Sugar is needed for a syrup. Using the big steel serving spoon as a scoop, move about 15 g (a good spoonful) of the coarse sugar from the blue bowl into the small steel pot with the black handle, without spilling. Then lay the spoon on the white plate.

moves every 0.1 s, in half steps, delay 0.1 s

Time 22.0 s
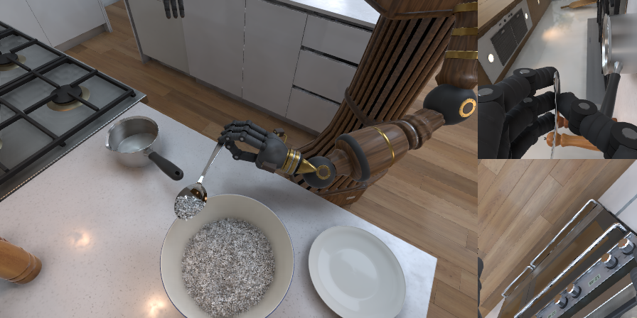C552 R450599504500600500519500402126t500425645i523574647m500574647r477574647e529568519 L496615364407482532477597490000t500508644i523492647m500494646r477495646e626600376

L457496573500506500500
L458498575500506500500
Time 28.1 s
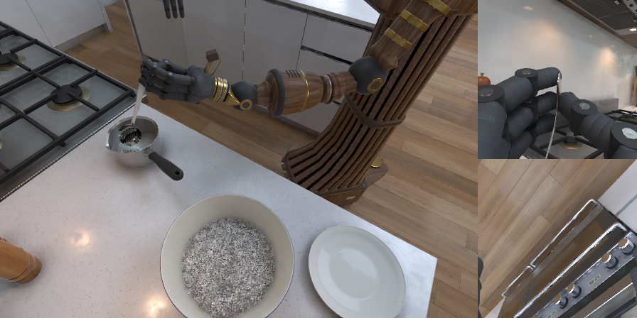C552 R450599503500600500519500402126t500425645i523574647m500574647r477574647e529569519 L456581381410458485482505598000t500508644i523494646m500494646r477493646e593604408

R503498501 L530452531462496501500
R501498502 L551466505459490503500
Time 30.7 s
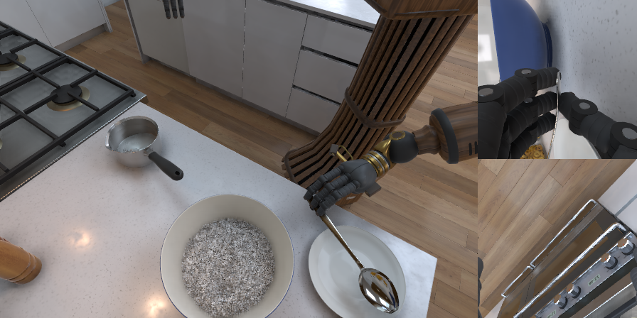C552 R450599503500600500519500402126t500425645i523574647m500574647r477574647e529568519 L551635325419540457537591516000t500508644i523493646m500494646r477494646e667560347

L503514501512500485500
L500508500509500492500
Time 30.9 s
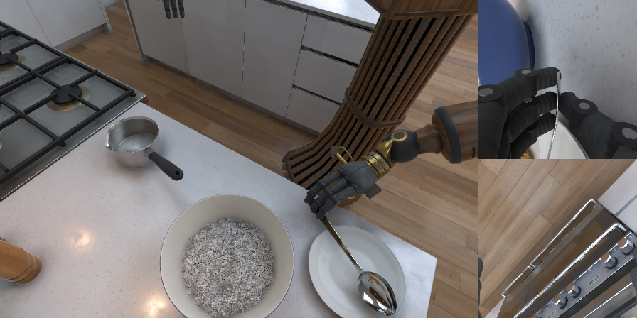C552 R450599503500600500519500402126t500425645i523574647m500574647r477574647e529569519 L552638325422548460544588520000t500508644i523493646m500494646r477494646e666558345

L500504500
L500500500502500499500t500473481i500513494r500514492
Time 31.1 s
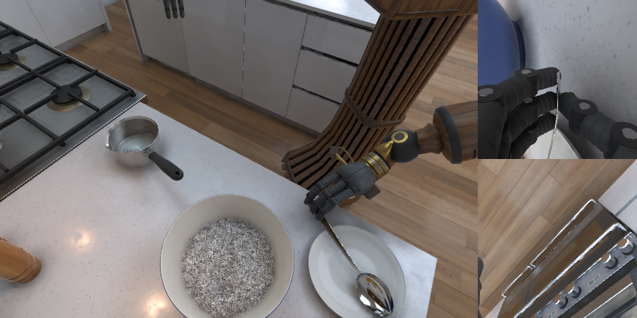C552 R450599503500600500519500402126t500425645i523574647m500574647r477574647e530569519 L552639325423551461546586523000t500503642i523506639m500494646r477504641e665558345

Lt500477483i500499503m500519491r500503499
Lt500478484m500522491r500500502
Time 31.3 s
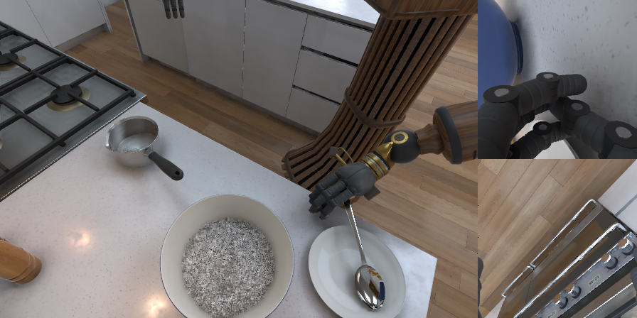C552 R450599504500600500519500402126t500425645i523574647m500574647r477574647e530569519 L552639325424552461546586524000t500500641i523512636m500490647r477510637e665557345

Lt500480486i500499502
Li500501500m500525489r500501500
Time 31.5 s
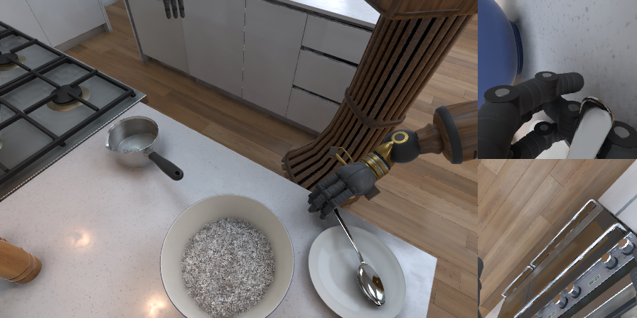C552 R450599504500600500519500402126t500425645i523574647m500574647r477574647e530569519 L552639325424552461546586524000t500495638i523510639m500488648r477510639e665557345

Lt500485489m500523490
Lt500494495i500494503m500519492r500493503
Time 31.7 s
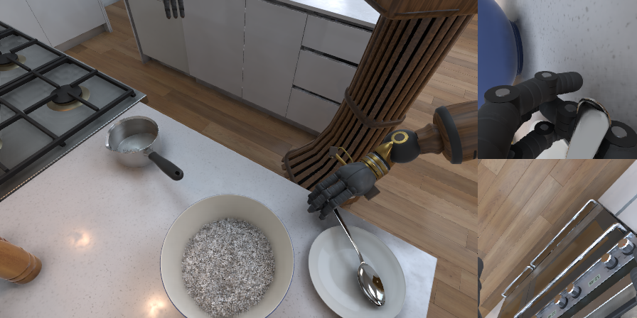C552 R450599504500600500519500402126t500425645i523574647m500574647r477574647e530569519 L552639325424552461546586524000t500495639i523510639m500487649r477511639e665557345

Lt500510501i500479506m500503496r500479506
Lt500524505i500473507m500492498r500477506
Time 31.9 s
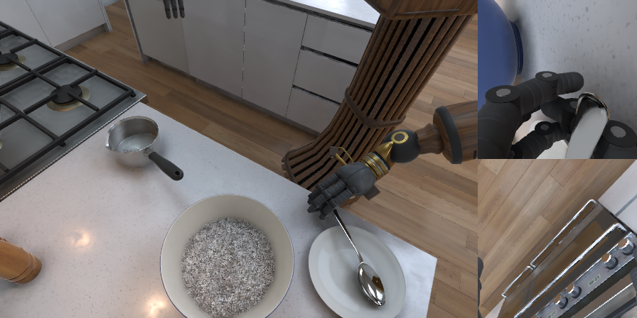C552 R450599504500600500519500402126t500425645i523574647m500574647r477574647e530569519 L552639325424552461546586523000t500497639i523507640m500487649r477507641e665557345

Lt500523505m500490499r500476505
Lt500518502i500485502m500491500
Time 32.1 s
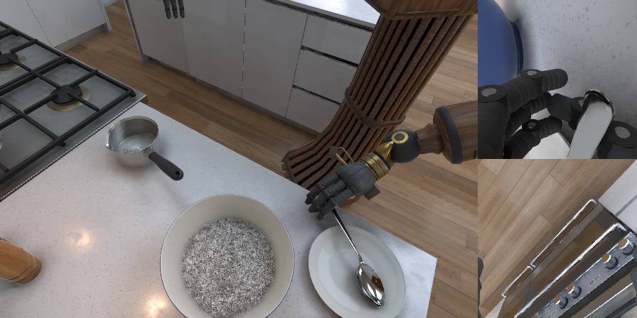C552 R450599504500600500519500402126t500425645i523574647m500574647r477574647e530569519 L552639325424552461546586523007t500509644i523490645m500484647r477491645e665557345

Lt500510500i500492501m500496500
Lm500499500
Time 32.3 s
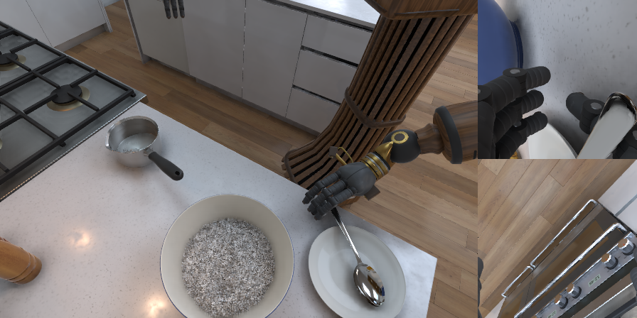C552 R450599504500600500519500402126t500425645i523574647m500574647r477574647e530569519 L552639325424552461546586523023t500520644i523482646m500479647r477481647e665557345

L501500502t500502501
hold
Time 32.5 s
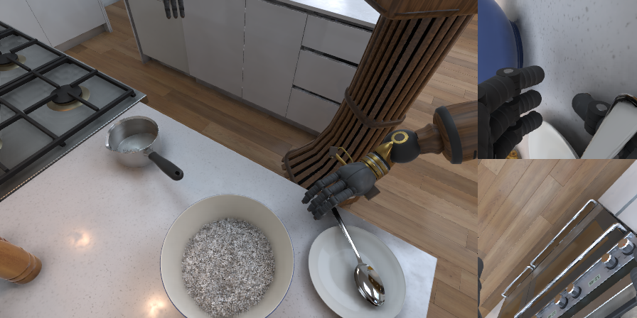C552 R450599504500600500519500402126t500425645i523574647m500574647r477574647e530569519 L552639325424552461546586523027t500523645i523480647m500478647r477480647e665558345

L499500506m500501500
L497498514
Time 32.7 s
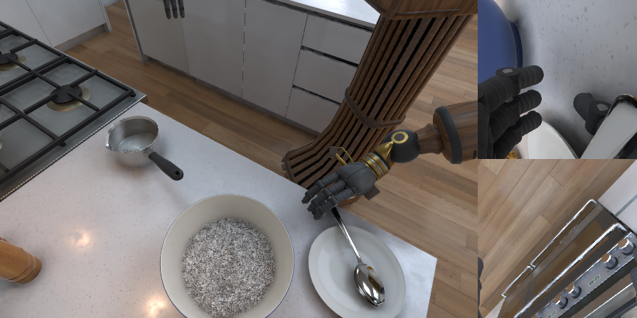C552 R450599504500600500519500402126t500425645i523574647m500574647r477574647e529569519 L552639326424552461546586523027t500523645i523479647m500478647r477480647e665558345

L498498518
R501498502 L498498518
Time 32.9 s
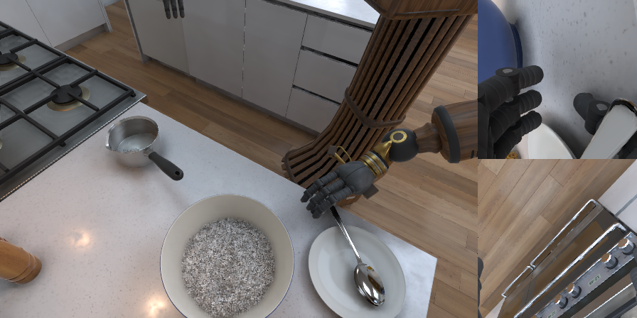C552 R450599503500600500519500402126t500425645i523574647m500574647r477574647e530569519 L551639327424552461546586523026t500523645i523479647m500479647r477480647e666560346

L498498518
L495500515
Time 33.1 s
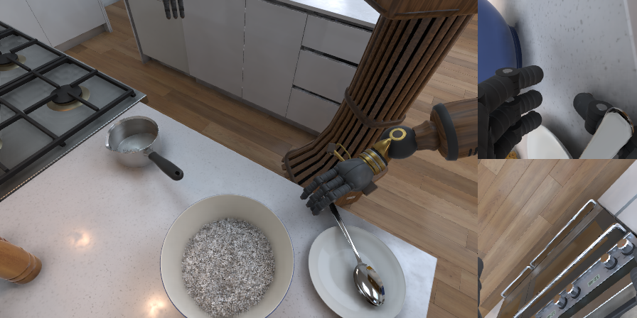C552 R450599503500600500519500402126t500425645i523574647m500574647r477574647e529568519 L551639329424552461546586524026t500523645i523479647m500479647r477480647e667561348

L495500510
hold
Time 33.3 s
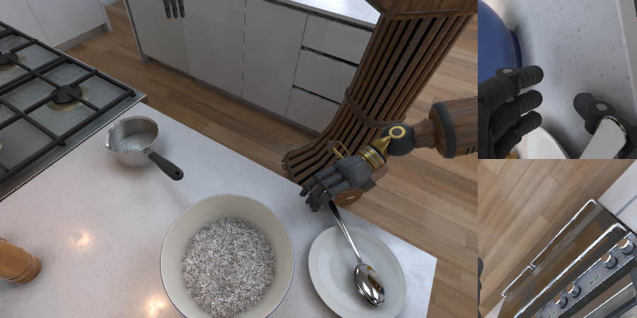C552 R450599504500600500519500402126t500425645i523574647m500574647r477574647e529568519 L551639331424552461546586524026t500523645i523479647m500479647r477480647e667563349

hold
hold
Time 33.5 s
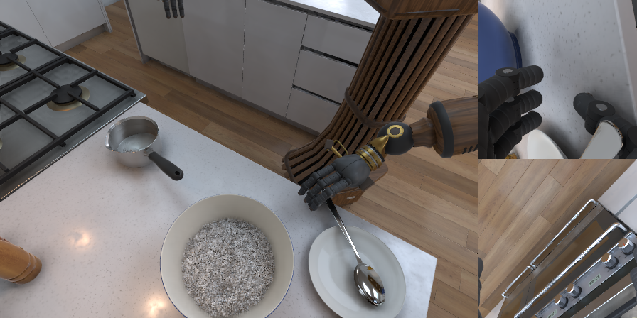C552 R449599504500600500519500402126t500425645i523574647m500574647r477574647e529568519 L550639331424552461546586523026t500523645i523479647m500479647r477480647e667563349

hold
R503500498
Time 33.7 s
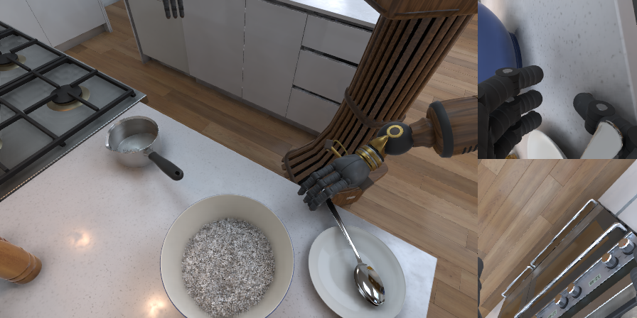C552 R450599504500600500519500402126t500425645i523574647m500574647r477574647e529568519 L550639331424552461546586523026t500523645i523479647m500479647r477480647e667563349

hold
hold
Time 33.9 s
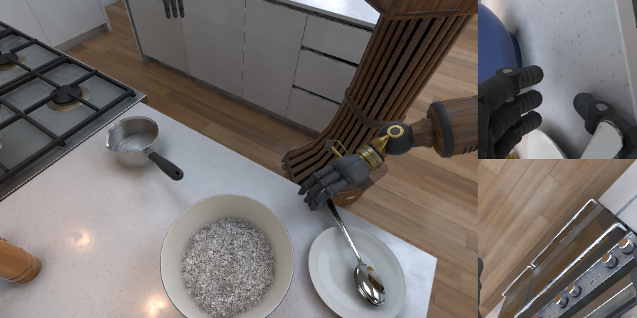C552 R450599504500600500519500402126t500425645i523574647m500574647r477574647e530569519 L551639331424552461546586523026t500523645i523479647m500479647r477480647e667562349

R500498500
hold
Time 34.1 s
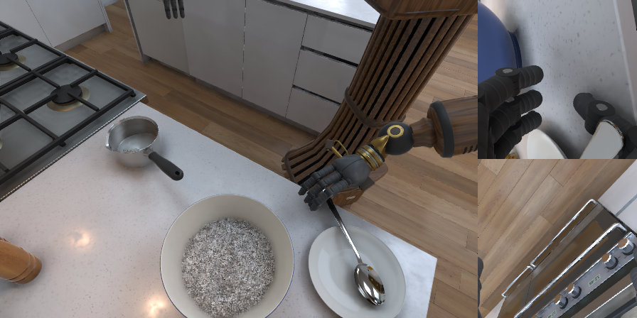C552 R450599504500600500519500402126t500425645i523574647m500574647r477574647e530569519 L550639331424552461546586523026t500523645i523479647m500479647r477480647e667562349

hold
hold
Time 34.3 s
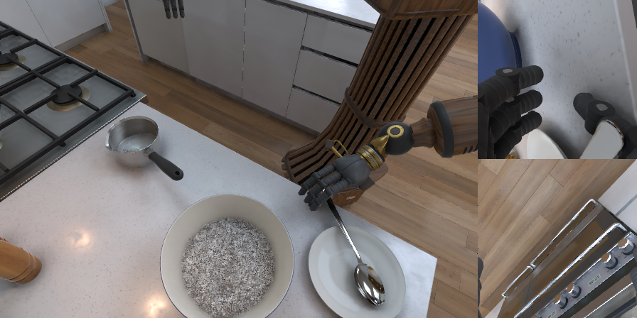C552 R450599504500600500519500402126t500425645i523574647m500574647r477574647e529569519 L550639331424552461546586523026t500523645i523479647m500479647r477480647e667562349

L500500500
hold
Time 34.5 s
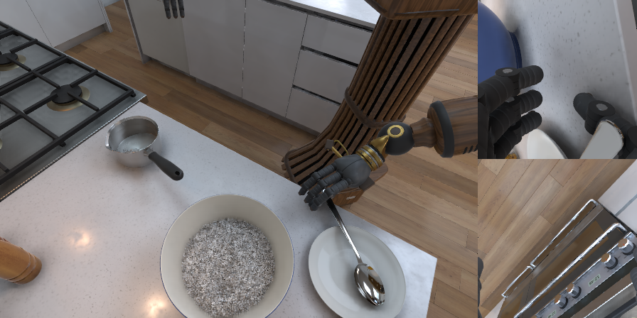C552 R450599504500600500519500402126t500425645i523574647m500574647r477574647e529569519 L551639331424552461546586523026t500523645i523479647m500479647r477480647e667562349

hold
hold
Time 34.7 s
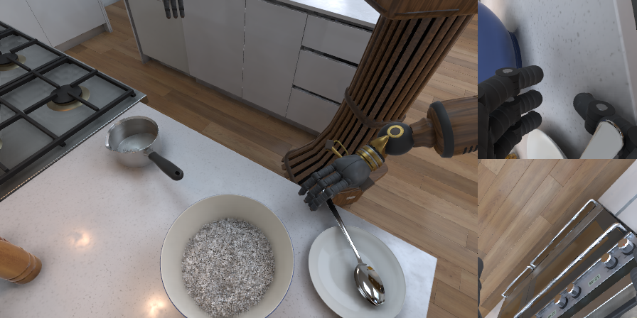C552 R450599504500600500519500402126t500425645i523574647m500574647r477574647e529569519 L550639331424552461546586523026t500523645i523479647m500479647r477480647e667563349

hold
hold
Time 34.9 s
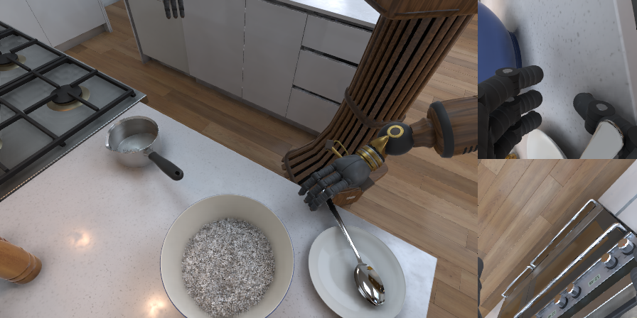C552 R450599503500600500519500402126t500425645i523574647m500574647r477574647e529569519 L550639331424552461546586524026t500523645i523479647m500479647r477480647e667563349

hold
R503498501
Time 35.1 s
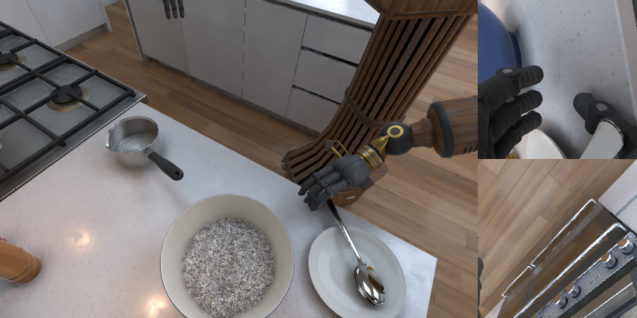C552 R450599504500600500519500402126t500425645i523574647m500574647r477574647e530569519 L550639331424552461546586523026t500523645i523479647m500479647r477480647e667563349

hold
R499500498
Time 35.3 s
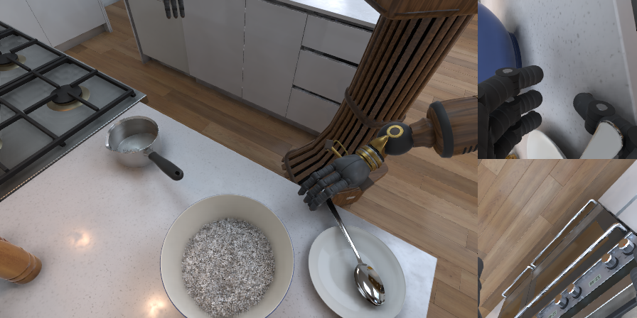C552 R450599504500600500519500402126t500425645i523574647m500574647r477574647e530569519 L550639331424552461546586523026t500523645i523479647m500479647r477480647e667562349

hold
hold
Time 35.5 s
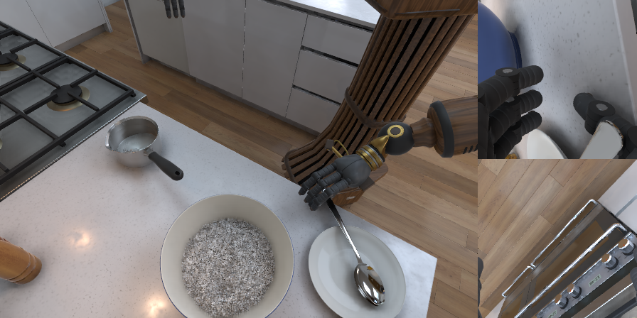C552 R450599504500600500519500402126t500425645i523574647m500574647r477574647e530568519 L551639331424552461546586524026t500523645i523479647m500479647r477480647e667562349

L501498504
L499498510
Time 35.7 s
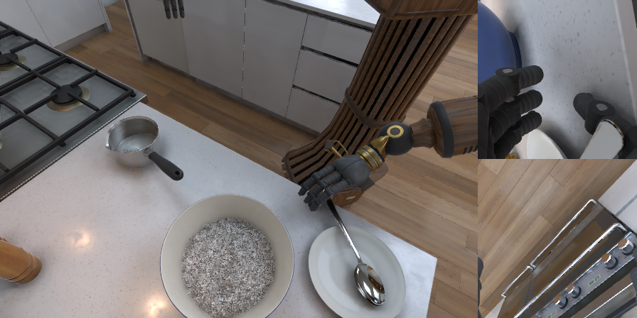C552 R450599503500600500519500402126t500425645i523574647m500574647r477574647e529568519 L550639331424552461546586524026t500523645i523479647m500479647r477480647e667562349

L498498518
L493498526
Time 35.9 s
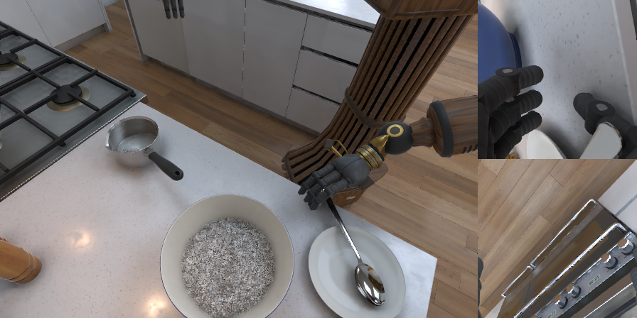C552 R450599503500600500519500402126t500425645i523574647m500574647r477574647e530569519 L550639332424552461546586523026t500523645i523479647m500479647r477480647e668564350

L493500529
R500500500 L495500529
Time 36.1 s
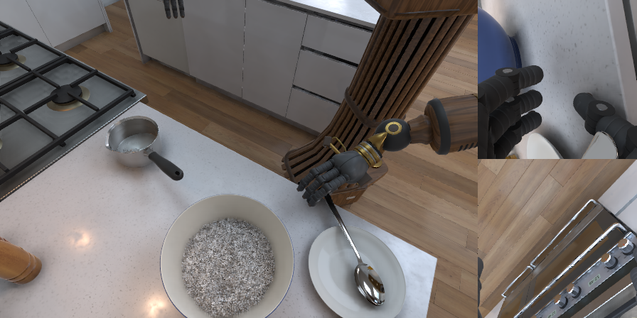C552 R450599504500600500519500402126t500425645i523574647m500574647r477574647e530569519 L549639335424552461546586524026t500523645i523479647m500479647r477480647e669567353

L495496529
L495490529
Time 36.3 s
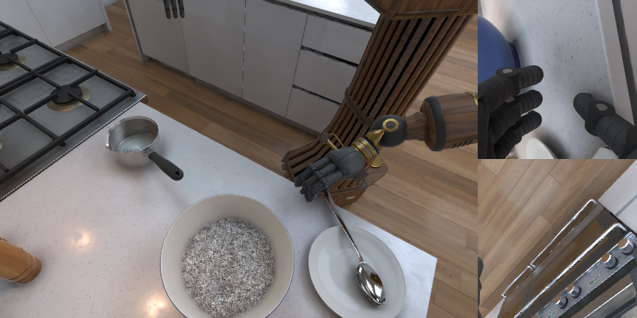C552 R450599504500600500519500402126t500425645i523574647m500574647r477574647e530569519 L549639339424552461546586524026t500523645i523479647m500479647r477480647e670570355

L495480529
L495472525
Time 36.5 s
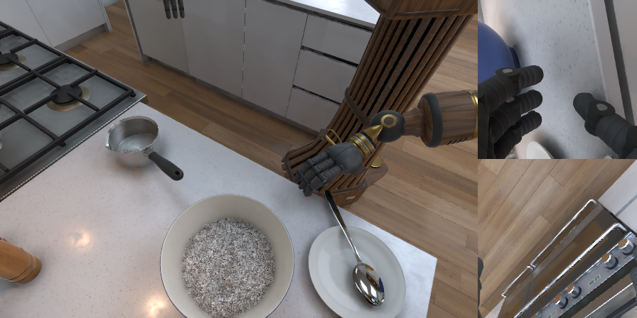C552 R450599504500600500519500402126t500425645i523574647m500574647r477574647e530569519 L548637342424552461546586523026t500523645i523479647m500479647r477480647e670571357

L496474519
L497482514
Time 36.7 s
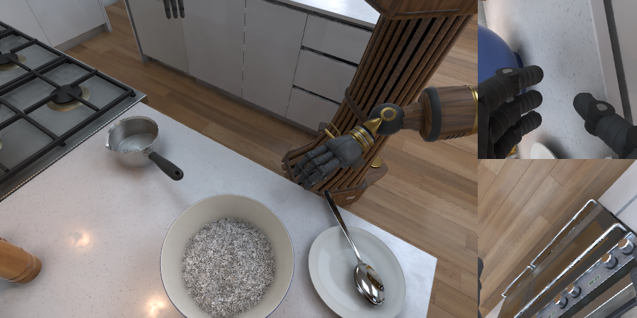C552 R450599504500600500519500402126t500425645i523574647m500574647r477574647e530569519 L548634345424552461546586523026t500523645i523479647m500479647r477480647e670570356

L499490506
hold
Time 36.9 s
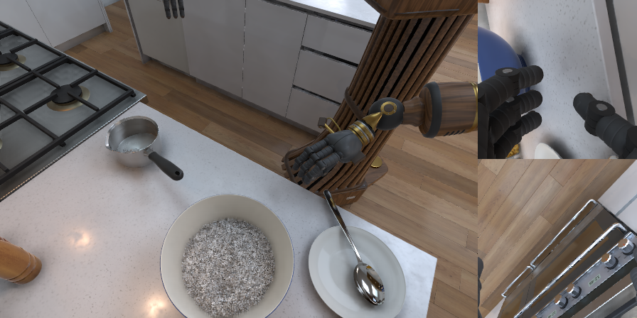C552 R450599504500600500519500402126t500425645i523574647m500574647r477574647e530569519 L547632346424552461546586524026t500523645i523479647m500479647r477480647e670569355

hold
hold
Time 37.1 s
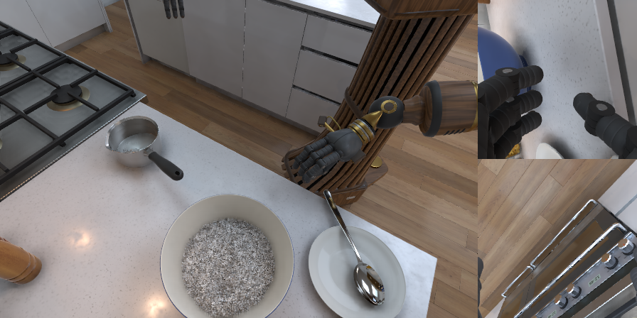C552 R450599504500600500519500402126t500425645i523574647m500574647r477574647e530569519 L547632346424552461546586523026t500523645i523479647m500479647r477480647e670569355

L498490508t500507500i500492500m500492500r500492500
L498476518499500503500t500516500i500483500m500483500r500483500
L495456532499500506500t500523500i500477500m500477500r500476500
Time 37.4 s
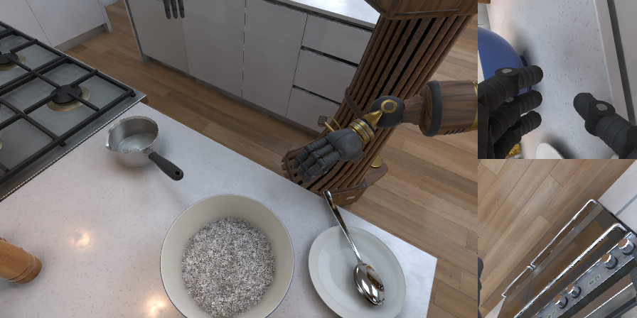C552 R450599504500600500519500402126t500425645i523574647m500574647r477574647e530569519 L547631347423551461546586524033t500526645i523475647m500475647r477475647e670569355

L492442543498500508500t500527500i500474500m500474500r500474500
L492436546497500509500t500529499i500473499m500473499r500473499
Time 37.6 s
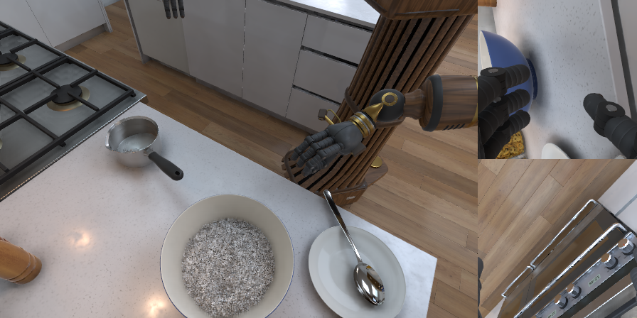C552 R450599503500600500519500402126t500425645i523574647m500574647r477574647e529569519 L546625351422549461543587523061t500539646i523461647m500461647r477460647e670568355

L492438546497500509500t500530499i500475500m500475500r500475500
L493452536498500508500t500524499i500483500m500483500r500483500
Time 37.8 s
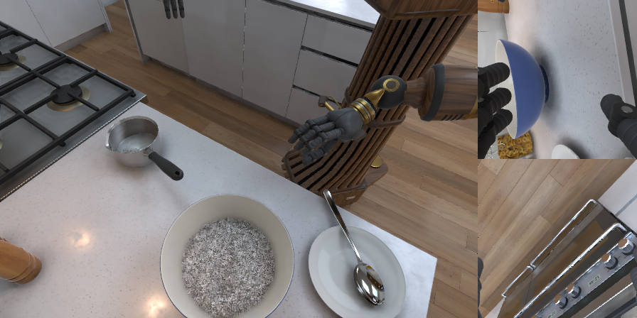C552 R450599504500600500519500402126t500425645i523574647m500574647r477574647e529569519 L545618356420546460540589522095t500556646i523443647m500444647r477444647e671569356

L495470522i500490500m500490500r500490500
L499486510499500503500i500493499m500493499r500493499
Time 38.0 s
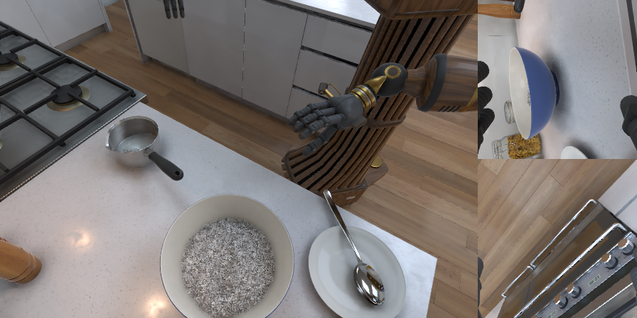C552 R450599504500600500519500402126t500425645i523574647m500574647r477574647e529569519 L544613360419544460538590522122t500572646i523432647m500432647r477432647e672571357

L499496503
hold
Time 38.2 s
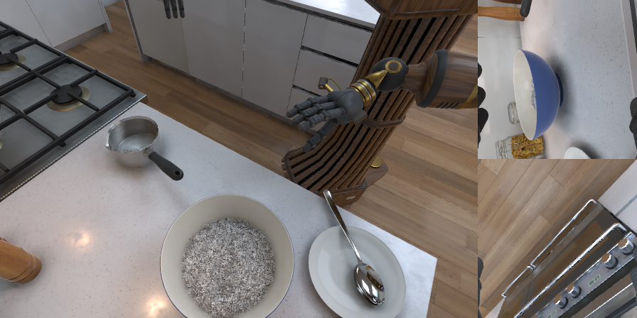C552 R450599504500600500519500402126t500425645i523574647m500574647r477574647e529569519 L544612360419543460537590521126t500575645i523428647m500428647r477428647e672571358

Li500499500
hold
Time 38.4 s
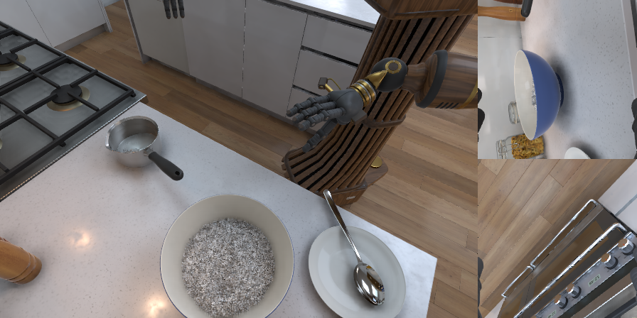C552 R450599504500600500519500402126t500425645i523574647m500574647r477574647e529569519 L544612360419543460537590521126t500576645i523426646m500427647r477426647e672571358

hold
hold
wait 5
